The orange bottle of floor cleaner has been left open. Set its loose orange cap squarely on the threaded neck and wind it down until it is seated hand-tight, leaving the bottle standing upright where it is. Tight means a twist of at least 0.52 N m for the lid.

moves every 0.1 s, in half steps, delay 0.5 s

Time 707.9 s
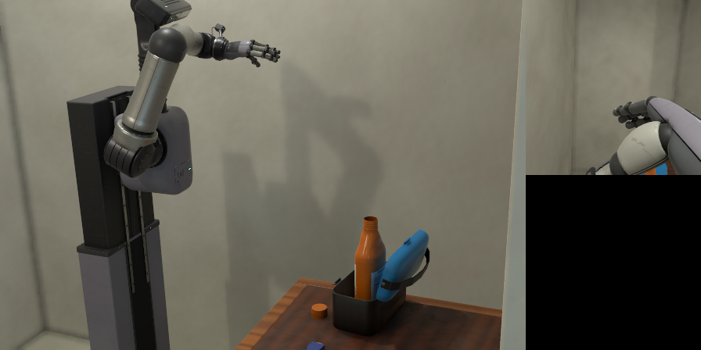C517 R498571752579554530555460426081t513490603i518589604m503590605r489590602e439551683

hold
R503500499
R512500489502502501500
R529502472506506502500
R551508450511510504500e531516466
R574516424515516507500e547528448
R598530398518522510500e561542432
R615552374521526513500e568556419
R627580351522532516500e571572408
R629612331521536518500e572590400
R626650317518540523500e569608397
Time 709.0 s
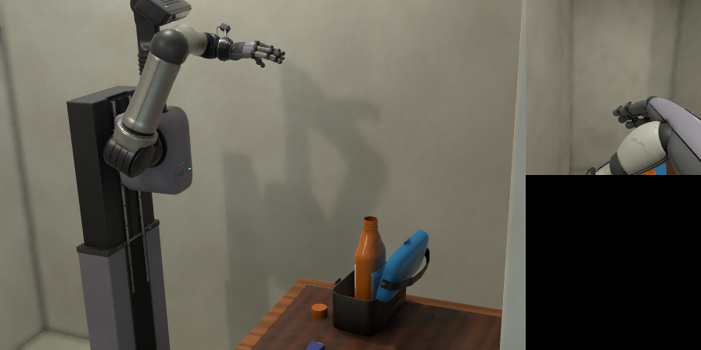C517 R502572748579554529553464424081t513490603i518589604m503590605r489590602e441552680

R612688308516542527500e561626394
R589724306512542532500e552642397
R558754311507542534500e538654401
R523774320504540539500e522658410
R488784337499536540500e506660420
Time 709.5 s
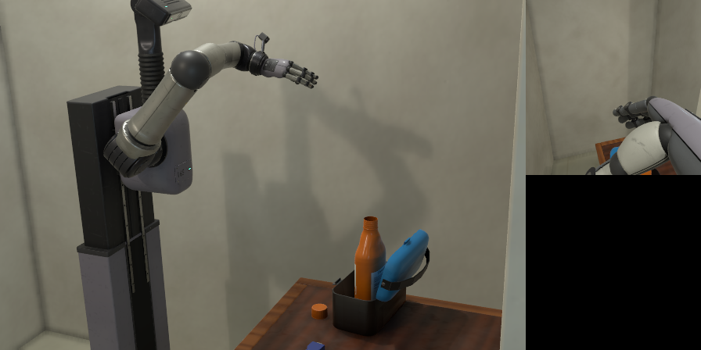C517 R525585721578558522540480411081t513490603i518589604m503590605r489590602e454563665

R454780356497532541500e492656432
R427766378495528540500e479648442
R407744401495522539500e469632454
R398714421494518536500e464614462
R400678441495512532500e462596470
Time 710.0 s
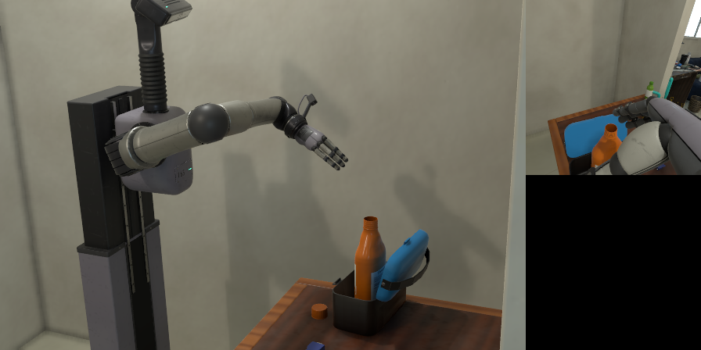C517 R539630684567574506517492402081t513490603i518589604m503590605r489590602e464590645

R411640457495508526500e465576478
R431598472496506518500
R455560485498504512500
hold
R490510499
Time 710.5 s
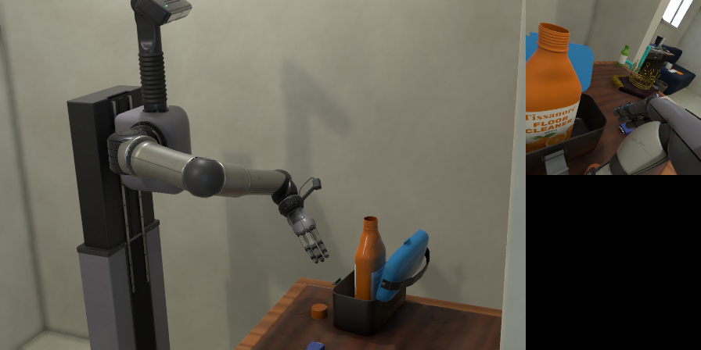C517 R524680661546588494502492400081t513490603i518589604m503590605r489590602e460617633

hold
hold
hold
hold
hold
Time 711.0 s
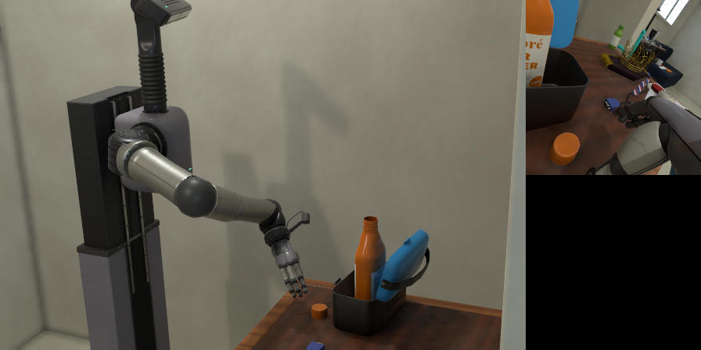C517 R513696656537593491500490400081t513490603i518589604m503590605r489590602e455628631

hold
R499498504
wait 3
R510504501501500504500t500502501i500498501m500498500r500498500
R521510501501500509500t500510501i500489501m500489500r500489500
R534518499504500514500t500511501i500488501m500488500r500488500
R541526497506500521500t500513500i500488500m500488500r500489500
R546534496507500528500t500509500i500494500m500493500r500494500
R547542497509500535500t500510500i500495500r500494500
R543546498511500537500t500504500m500497500r500497500
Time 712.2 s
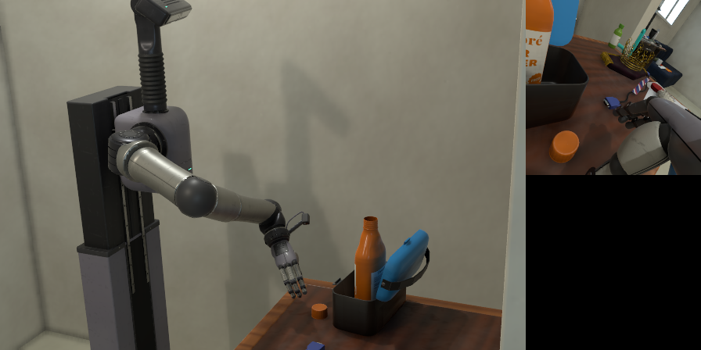C517 R513696656535593491500490400081t513491604i518588605m503589605r489589602e455628631

R534548499511500537500t500509500i500496500r500496500
R522544499510500533500t501521497i500489499m500493499
R513540500506500525500t500504500i500498500m500499500
R506532500t500494500i500502500m500498500
R502528501502500507500t499486501i500505500
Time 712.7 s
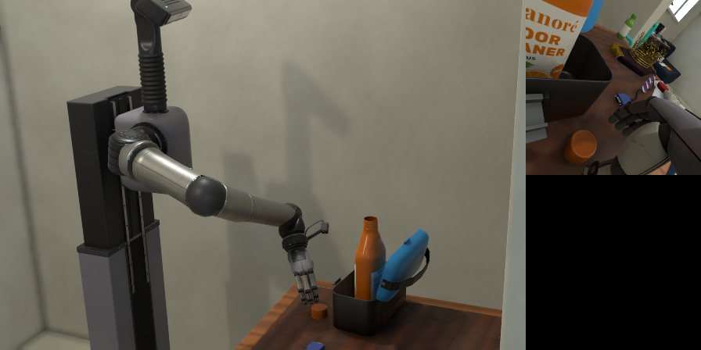C517 R521703655519598495501494400054t513507605i518573606m503575605r490574602e460629636

R499522502t500489501
Rt500496500
hold
hold
Rt500504500i500495500m500496500r500496500
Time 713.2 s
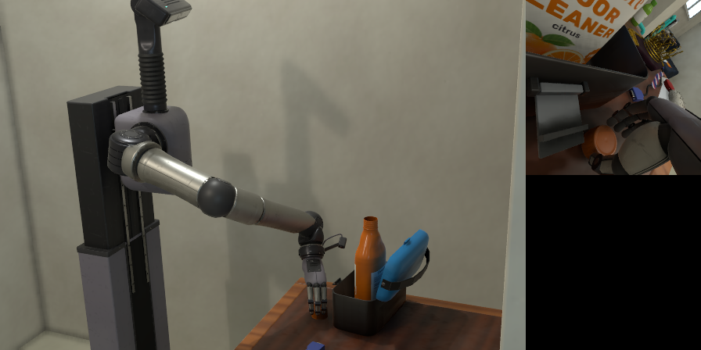C517 R524711655501600500501500400044t513514604i518569605m503571605r490571602e466633644

Rt500505500m500495500r500495500
Rt500505500i500495500m500495500r500495500
Rt500505500i500495500m500495500r500495500
Rt500504500i500496500m500496500r500495500
Rt500504500m500497500
Rt500502500m500499500r500495500
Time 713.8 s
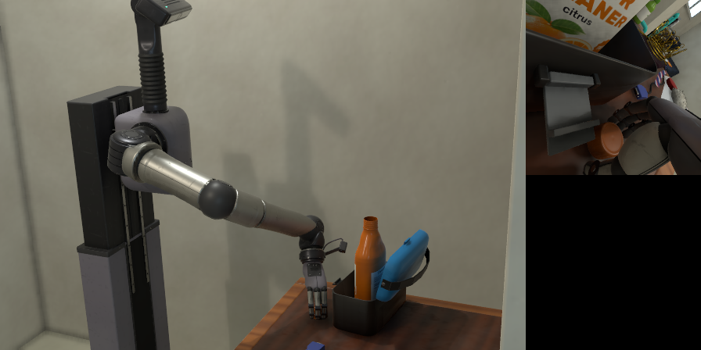C517 R524713655500600500501500400049t512508604i518570605m503570605r490571602e466635645

Rt500504500r500495500
R499496502i500497500m500498500r500495500
R497476501
R495452503500498500500t500504499m500497499r500498500e494480481
R494424504500494500500t500505499i500497499r500498500e489464471
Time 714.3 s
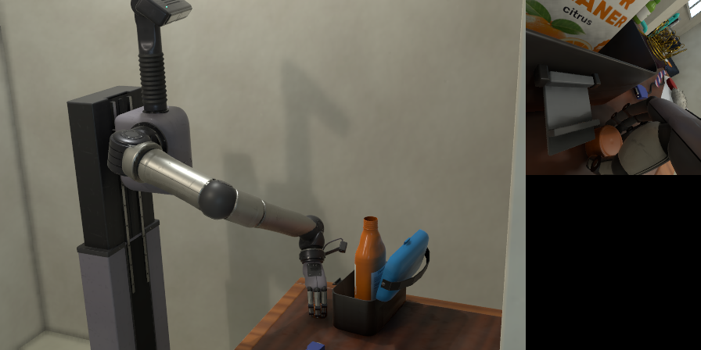C517 R524713655500600500501500400036t513514605i518563605m503563605r490563602e466635645

R494408506500486500500
R496402505500474500500m500498500
R501404504500462500500
R503408503500454500500
R505412504500450500500
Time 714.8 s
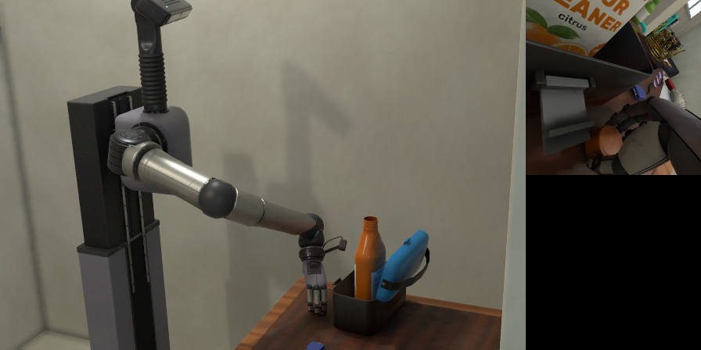C517 R524711655500600500502500400035t513515605i518562605m503562605r490557602e466633644

R509414503500450500500
R512414502500448500500
R515414501498448499500e468454470
R515414501498448499500e465456471
R516414501500450500500e465458473
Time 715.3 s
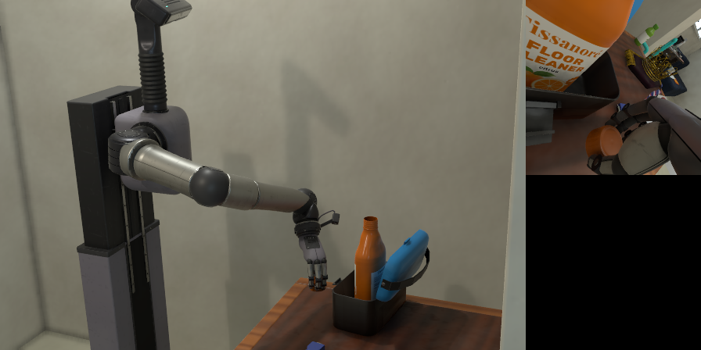C517 R524693656500600500519500402035t512515604i518562605m503562605r490556602e462623636

R516412501500450500500e469460479
R516412501500448500500e465464478
R516414501500448500500
R518414502500448500500
R520416503500448500500
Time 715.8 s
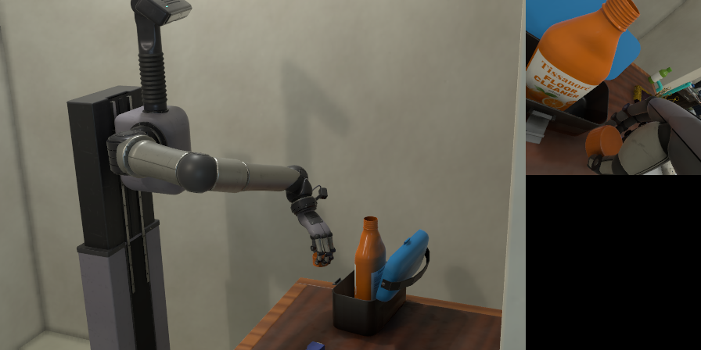C517 R526677656500600500551500414035t512515604i518562605m503562606r490556602e456613630

R527416501500448500500
R533420503500448500500
R544426502500448500500
R552432503500450500500
R562442504498448499500
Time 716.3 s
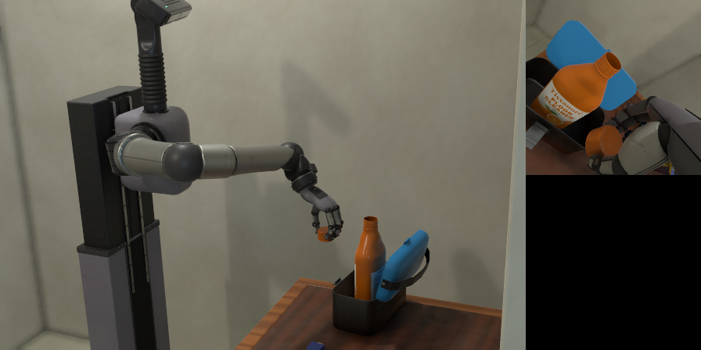C517 R530660656500600500577500437035t512515604i518562605m503562606r490556602e450606626

R568450504498448499500
R574464506499448497500
R576476507501450498500
R570486507501456498500
R558494505501464498500
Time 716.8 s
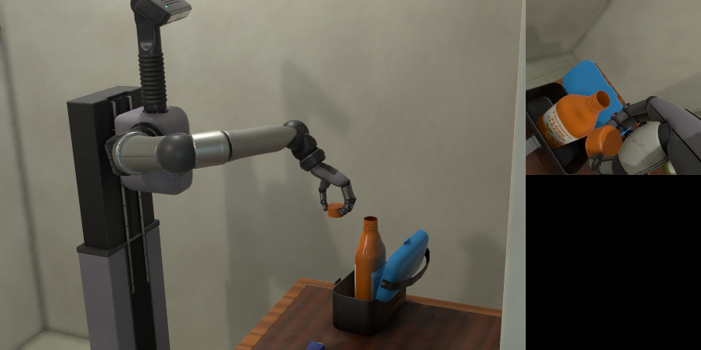C517 R536645656500600501594501467035t512515604i518562605m503562606r490556602e448601626

R539496505
hold
hold
hold
hold
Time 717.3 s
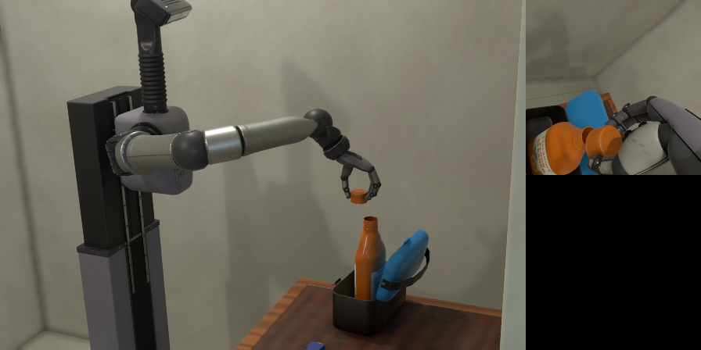C517 R550639657500600500600500500035t512515604i518562605m503562606r490556602e456601632

hold
R500512500t502509499i500495500m500496499
R501526498t502514497i499493499m500495498
R501542498i499492499
R501548498m500495499
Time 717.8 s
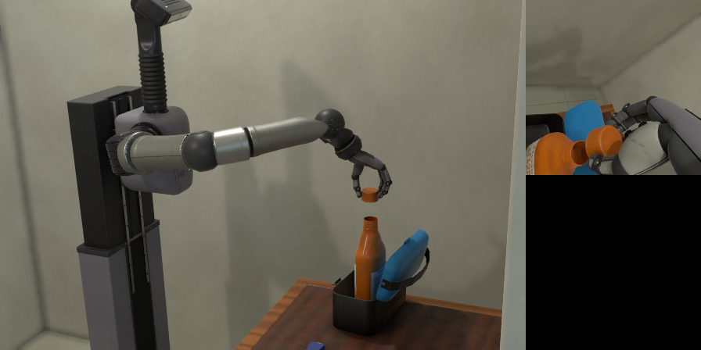C517 R555638657500600501600500509035t512515604i518562605m503562606r490556602e460603635

R500546500t500513498m500494499
R500538500
R499524502
R499510502498498499500
hold
R497500503
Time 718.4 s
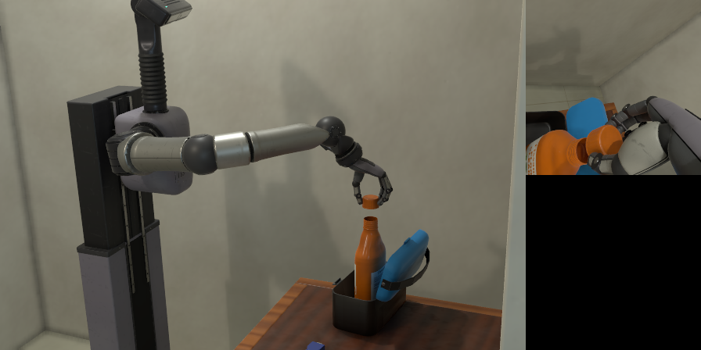C517 R556644656500600501600500509033t514516604i517562605m503562605r490556602e460605635

hold
hold
hold
R499502502
R499508502
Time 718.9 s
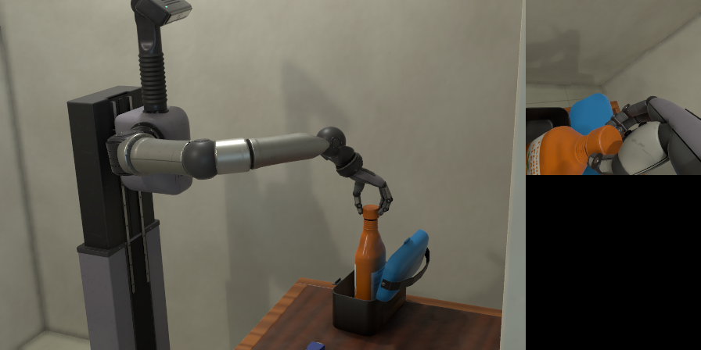C517 R556649656500600500600500510033t513516605i517561605m503562605r490556602e460607634

R499512502e503516499
R499514502t499513497e501516498
R499514504
R497514501
R499514504
R499514502
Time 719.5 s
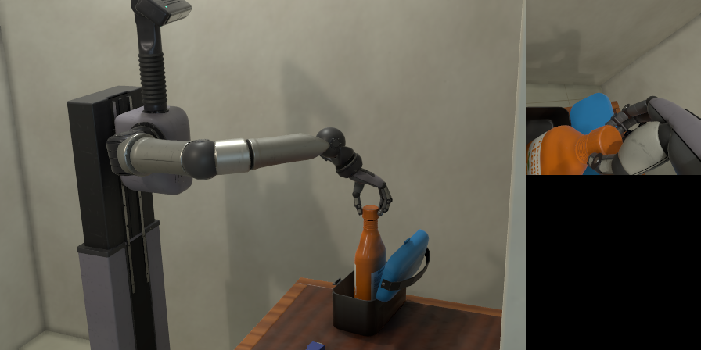C517 R556649656500600500599500510033t513516605i517561605m503562605r490556602e460607634

R499514504
R499514502
R499514504
R497514501
R497516501
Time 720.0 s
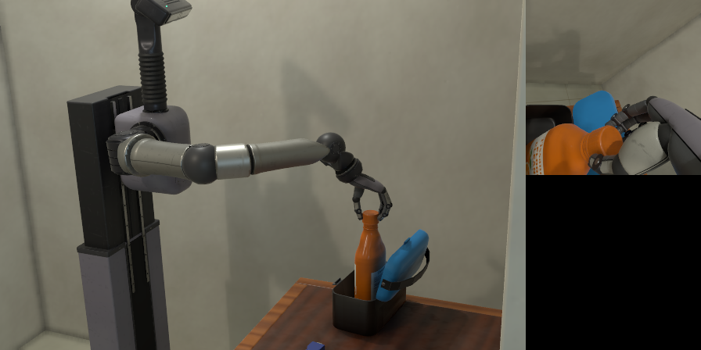C517 R556652656500600500599500510033t512516604i517561605m503562605r490556602e460610634

R499498502
hold
hold
hold
hold
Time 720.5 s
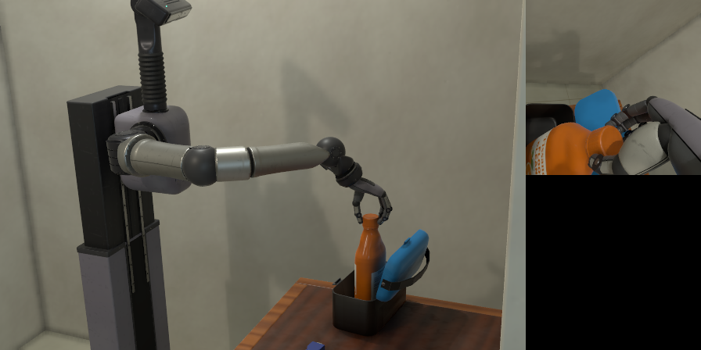C517 R556655656501600500599499510033t512516604i517561605m503562605r490556602e460611634

hold
Rt501517497i500491498m501493498
Rt502525494i500486497m501491497
R499500502500504500500t502526493
R499508502500516500500i500485496m501490497r500499500
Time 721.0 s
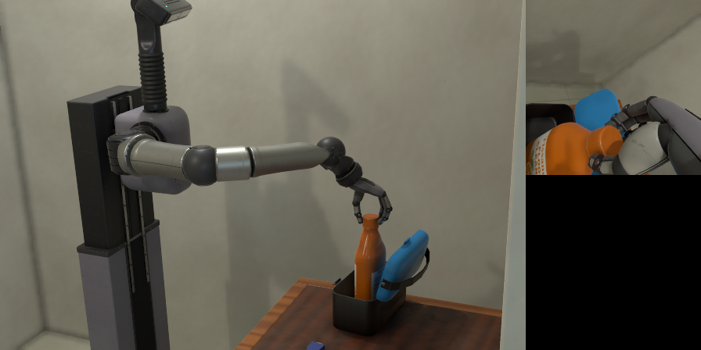C517 R556655656501600500599499510033t512516604i517561605m503562605r490556602e460610634

R499514502500536500500t502521494i500487497m500491497
R499514502499566502500t502520495i499488497
R501514503499594502500i499489498
R502512501499614502500
R502512501500624500500e549488561
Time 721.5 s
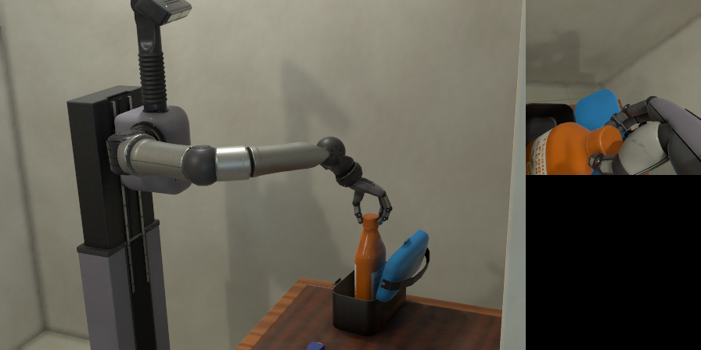C517 R556655656501600500600499510032t512517604i517561605m503562605r490556602e460610634

R503512499500628500500t503521495i500487497m501491498
R503512499500628500500
R502512501500630500500
R502510501497620501500
R499510502497588501500
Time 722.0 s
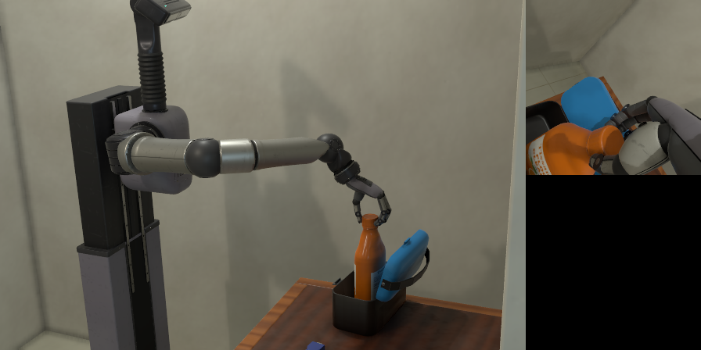C517 R556655656500600500595500468032t511517604i518561605m503562605r490555602e463606637

R499510504t504522494
R499510504500522500500
hold
R499510504
Rt505522495i498488497
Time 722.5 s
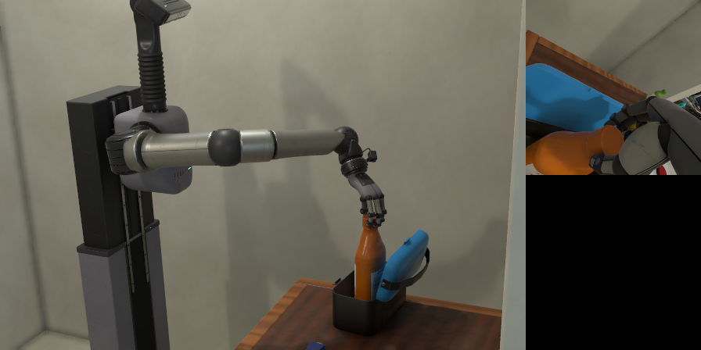C517 R556655656500600501539501408032t511516604i518560605m504562605r490555602e474606655

hold
Rt503515497i499491498m500493499
R501504504t500505500i501497500m500498500
R501500504t499499500i501500500m500501500r500501500
R501498504t499498500i501502500m500502500r500503500
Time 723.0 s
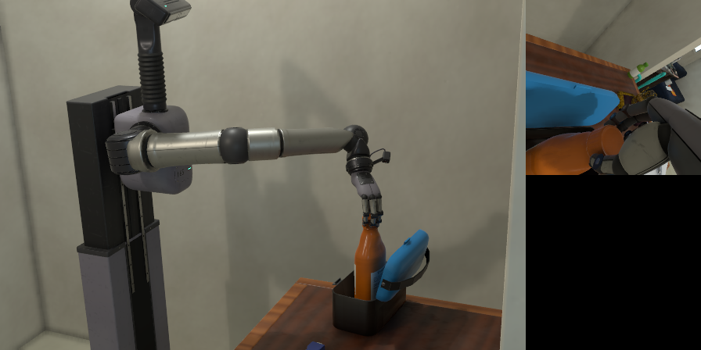C517 R556655656501600500518500402032t511517604i519560605m504562605r490555602e477608663

R501498504500490500500t499497500i500503500m500504500r500504500
R499498504500454500500t499496500i500504500m500505500r500506500
R497496503500414500500t500494500i500507500m500507500r500511500
R496496501500384500500t501496500i500505500m500504500r500511500
R493496502502368501500i499503500m500501500e434492385
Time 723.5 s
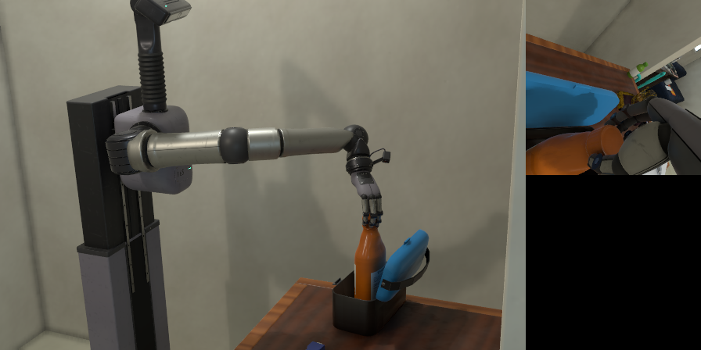C517 R556655656500600500518500402034t512515605i518562605m503563605r490555602e477608663

R494498504502362501500
R494496506500360500500
R494496504501360498500
R495496503501370496500
R498496499501406496500
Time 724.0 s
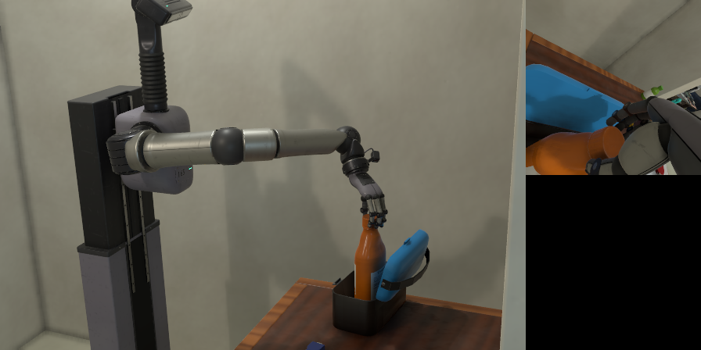C517 R557655656500600500550500413047t512510605i518569605m503570605r490566602e472605652

hold
hold
hold
hold
R499498502
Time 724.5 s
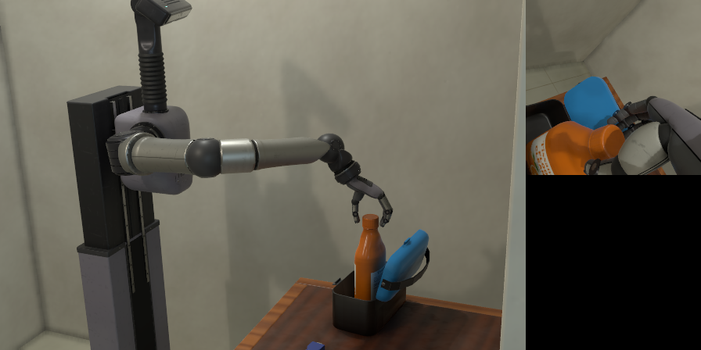C517 R555655657498600500599502487048t512509605i517569605m503569605r490569602e461607635

hold
Rt500506500i500495500m500495500r500495500
Ri500490500
Ri500495500m500495500r500495500
Rt500505500i500495500m500495500r500495500
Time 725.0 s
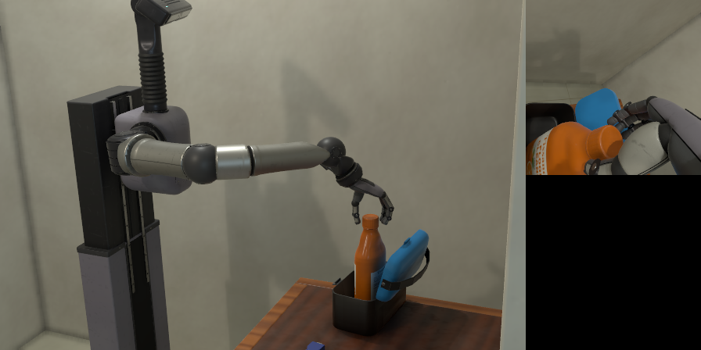C517 R555655656500600500600500510048t512509605i517569605m503569605r490569602e460609634

Rt500499500i500499500m500495500r500495500
Rt500505499i500496499m500499499r500494500
Rt501515497i500491498m500498499
Rt502525493i500486496m500495498
R499500502500502500500t502525493i500486496m500494498
R499506502500516500500t502521495i499486497m500493499r500498500e500504500
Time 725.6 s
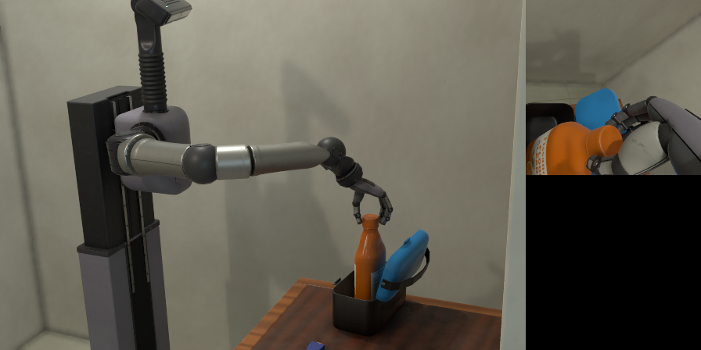C517 R556655656500600500600500510037t513514605i517563606m503563605r490564602e460609634

R499512502500534500500t501516497i499489498m500494499
R499512504500566500500
R501512503500594500500t502519495i499487497m501494498
R502512501499614502500t503522494i499486497m501493498
R502510501498624499500t503524493i499484496m501492498e549488561
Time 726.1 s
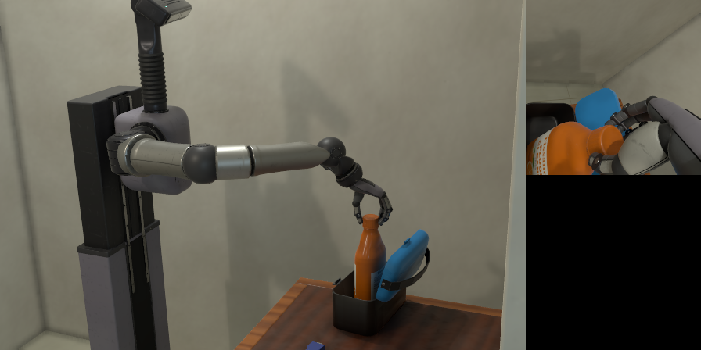C517 R556655656500600500600500509032t513517604i518561605m503563605r490558602e460610634

R503510499498628499500t504524493
R503510499498630499500
R501510498499630502500
R500510500499620502500
R499510502497588501500
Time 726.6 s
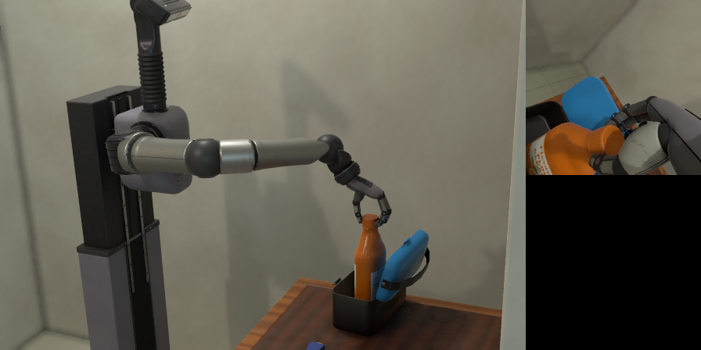C517 R556655656500600501595500468032t512517604i518561605m503563605r490556602e463607637

hold
hold
R497508501
Rt504522494i499485496
hold
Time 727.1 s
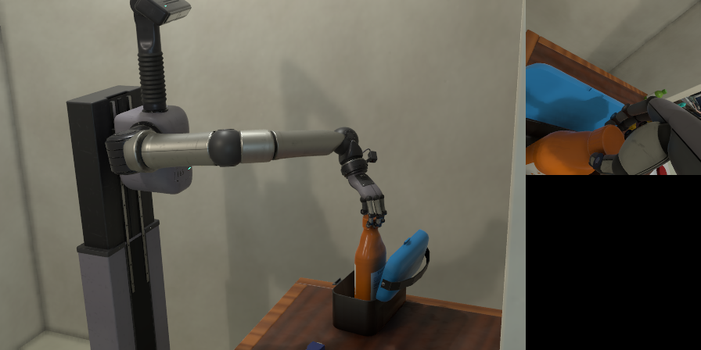C517 R556656656500600501539501408032t512517604i518561605m504562605r490556602e474607655

Rt502516497i499489498m500494499
R499502502t500505500i500497500m500498500
R499498502t499499500i500501500m500501500r500501500
R499496502t500498500i500502500m500502500r500503500
R499496504502490501500t500497500i500503500m500504500r500504500
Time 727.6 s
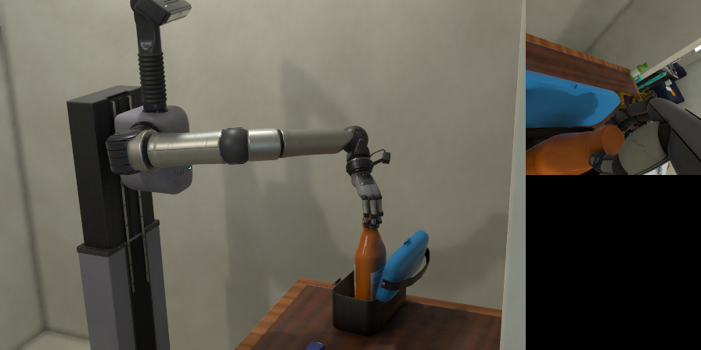C517 R556656656501600499518499402032t512517604i518561605m504563605r490556602e477608663

R499496504502456501500t500496500i500504500m500505500r500506500
R497496503500416500500t500494500i500506500m500506500r500511500
R495496503500384500500t500496500i499504500m500503500
R493496502500368500500m500501500
R492498504502362501500e430508394
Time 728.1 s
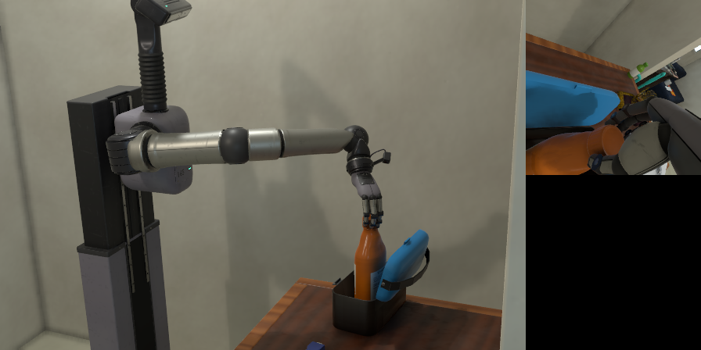C517 R556655656500600499518499402036t512515604i518563605m503564605r490557602e477608663

R494498504502360501500
R494498504501360498500
R496496501501370496500
R498494499499406496500
R500496500501446496500
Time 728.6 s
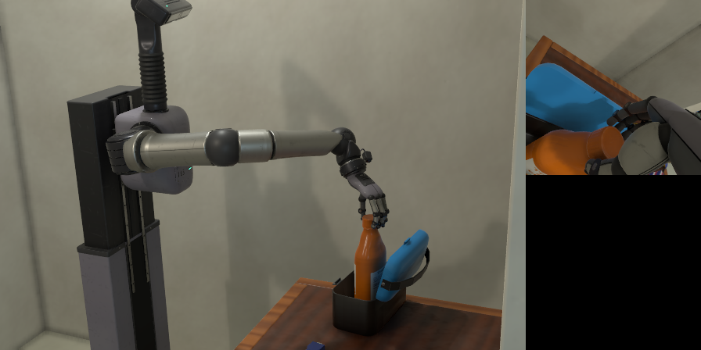C517 R556655656499600500564500423047t512510604i518569605m503570605r490569602e470605647

hold
hold
hold
hold
Rt500506500i500495500m500495500r500495500
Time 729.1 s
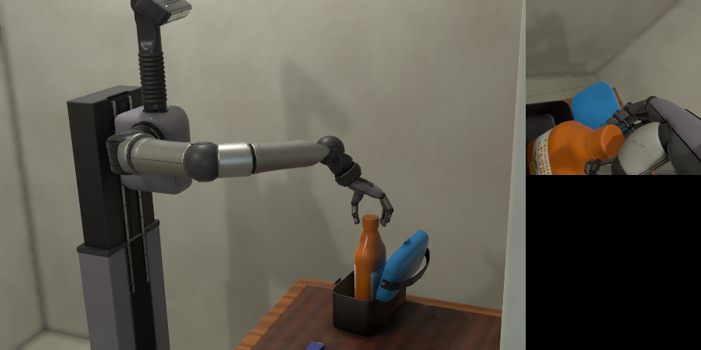C517 R555655656499600500600501500047t512509604i517569605m503569605r490570602e460609634

Rm500490500
Ri500495500m500495500r500495500
Rt500504500i500495500m500495500r500495500
Rt500499500i500497500m500499500r500494500
Rt501507499i500496499m500497499r500494500
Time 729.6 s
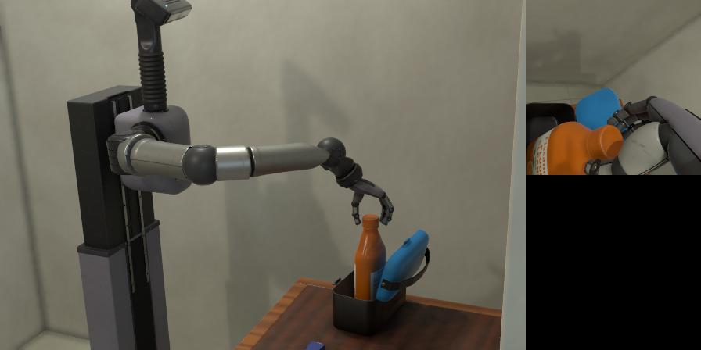C517 R556655656500600500599500510047t512510604i517569605m503569605r490570602e460610634

Rt501514498i500494499m500496499
Rt502519496i500492498m500495498
R499496502i500492498m500494499
R499490502t502519496i500489498m501492499r500498500
R499484504t501519495m501491498
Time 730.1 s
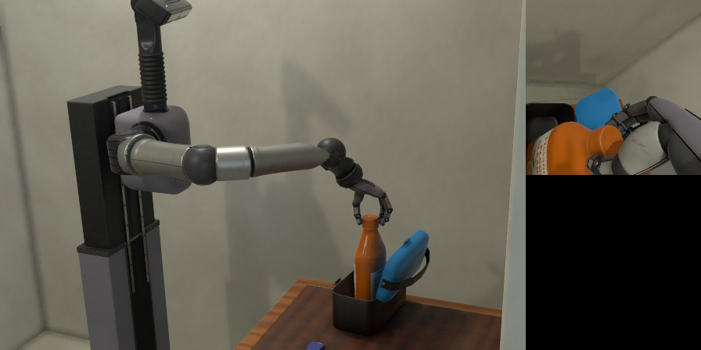C517 R556655656500600500600500510036t512514605i517562606m503563605r490561602e460610634

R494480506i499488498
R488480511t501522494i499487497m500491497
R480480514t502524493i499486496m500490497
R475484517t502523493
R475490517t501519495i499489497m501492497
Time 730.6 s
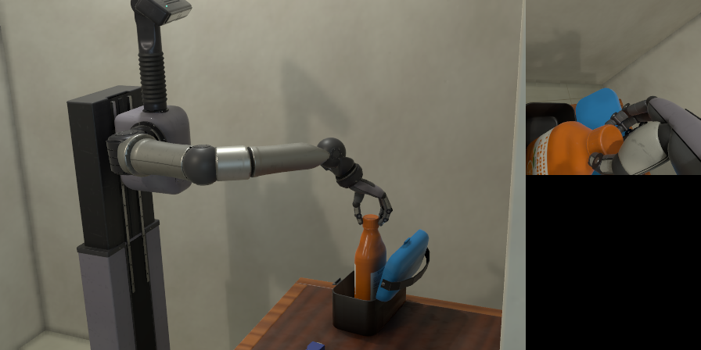C517 R556655656500600500600500510033t513517604i518562605m503562606r490557602e460610634

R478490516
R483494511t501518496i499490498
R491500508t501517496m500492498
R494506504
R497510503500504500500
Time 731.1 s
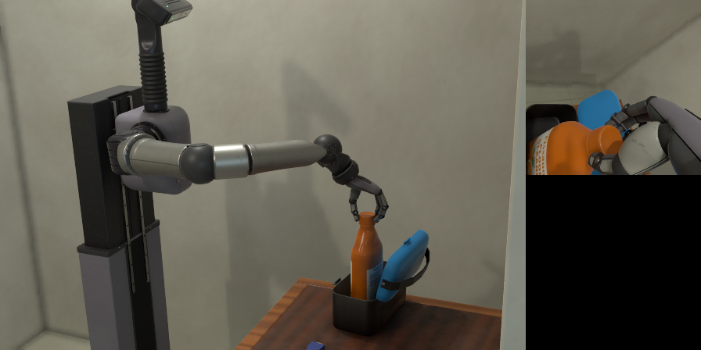C517 R553653658500600500600500510032t513517604i518561605m503562606r490556602e458609632

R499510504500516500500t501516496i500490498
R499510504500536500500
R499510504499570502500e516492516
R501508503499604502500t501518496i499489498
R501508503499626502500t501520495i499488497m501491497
